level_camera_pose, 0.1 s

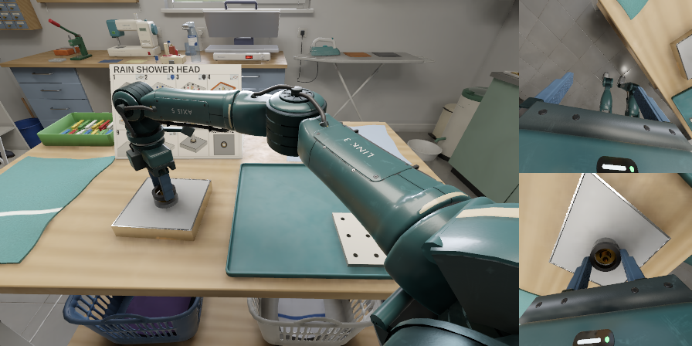R -229 366 445, 0 100 0, 67 0 -74, 52. L -457 186 146, 0 100 0, 82 0 57, 110. Base. Head -35 36. Camera 439, 0 59 81, 100 0 0
R443592361500600500567500426052 L386547286500600500582500557110 B500500500 E500500

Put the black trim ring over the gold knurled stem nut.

R443593361500600500567500426042
